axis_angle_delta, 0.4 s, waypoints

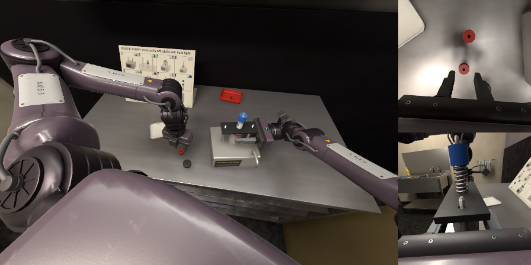R 471 91 158, -55 83 -4, 83 55 0, 57. L 347 283 57, 0 0 -100, 19 -98 0, 36. Base. Camera 118 41 607, 50 31 -81, 53 -85 0

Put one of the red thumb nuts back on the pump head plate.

right position: 0.4 -0.4 0.0; rotation: 0.80 0.59 -0.02 0.3; gripper: 6.4
left position: 0.0 0.0 0.0
base: 0.0 0.0 0.0
